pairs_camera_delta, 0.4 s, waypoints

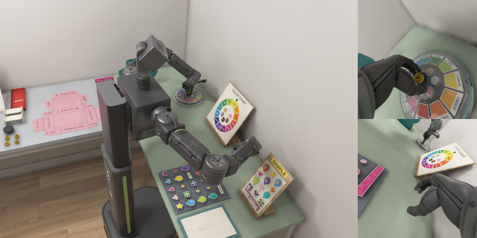R 294 192 1595, -5 77 63, -12 -63 76, 45, tips 12 11 105, 20 68 105, 5 68 105, -8 34 55, -18 33 50. L 70 -184 2147, -4 78 63, 33 60 -72, 35, tips 12 -15 105, 20 -63 105, 5 -63 105, -8 -34 55, -18 -32 50. Base. Camera 1265, 5 -77 -64

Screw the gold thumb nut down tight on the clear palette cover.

R: position x=-1 y=+0 z=+0 grip=-1 thumb thumb_x=+0 thumb_y=+0 thumb_z=+0 index index_x=+0 index_y=+1 index_z=+0 middle middle_x=+0 middle_y=+0 middle_z=+0 ring ring_x=+0 ring_y=+0 ring_z=+0 little little_x=+0 little_y=+0 little_z=+0 | L: position x=+0 y=-5 z=-1 rotation rx=+1.1 ry=-9.7 rz=-7.8 grip=+1 thumb thumb_x=+0 thumb_y=+0 thumb_z=+0 middle middle_x=+0 middle_y=+0 middle_z=+0 little little_x=+0 little_y=+0 little_z=+0 | base forward=+0 left=+0 turn_left=+0.0
